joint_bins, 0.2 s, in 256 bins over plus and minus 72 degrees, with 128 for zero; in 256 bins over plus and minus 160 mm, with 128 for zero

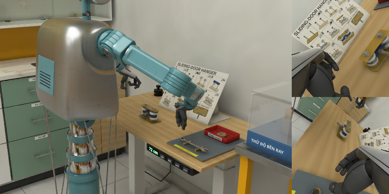R joints 42 66 -65 101 95 -42 -53, 401 -281 80, 0 -1 -100, 34 94 -1, 28, tips 15 25 124, 21 68 125, 4 69 125. L joints 55 59 -78 125 29 -59 57, 427 194 142, 0 0 -100, -94 34 0, 27, tips 16 -18 106, 17 -76 107, 6 -44 74. Torso joints 322. Base. Camera -717 -1485 749, 57 76 -31, 80 -60 0

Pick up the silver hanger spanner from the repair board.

133 122 130 112 142 101 86 70 128 128 128 128 129 128 128 127 128 128 128 128 128 128 128 128 72 128 128 128 128 128 128 128 128 128 128 128 128 128
